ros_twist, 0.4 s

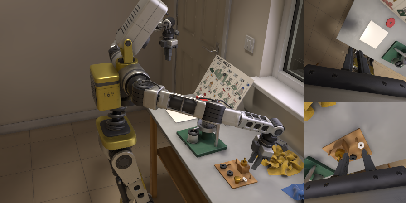R 490 -429 94, -26 14 -95, -26 -96 -7, 34. L 370 335 322, 0 0 -100, 33 -94 0, 12. Base. Camera -305 -1435 1074, 27 83 -48, 95 -31 -1

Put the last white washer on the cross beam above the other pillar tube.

right_twist: {linear: {x: -0.044, y: -0.027, z: -0.088}, angular: {x: -0.10, y: 0.12, z: -0.45}}
right_gripper: {position: 0.034}
left_twist: {linear: {x: 0.000, y: 0.000, z: 0.000}, angular: {x: 0.00, y: 0.00, z: 0.00}}
left_gripper: {position: 0.012}
cmd_vel: {linear: {x: 0.000, y: 0.000}, angular: {z: 0.000}}
